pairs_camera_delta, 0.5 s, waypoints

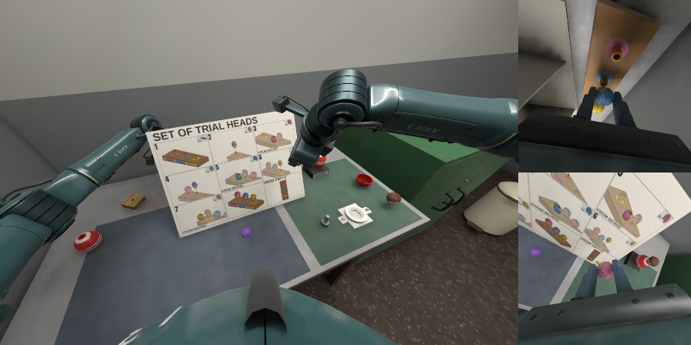R 94 -42 442, -11 29 95, 40 -87 30, 28. L -238 -34 664, 45 48 76, -38 -66 64, 31. Base. Camera 473, 0 -75 -66

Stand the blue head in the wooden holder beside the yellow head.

R: position x=+0 y=+0 z=+0 grip=-3 | L: position x=+0 y=+6 z=+7 rotation rx=-1.2 ry=-1.7 rz=+0.8 grip=-3 | base forward=+0 left=+0 turn_left=+0.0
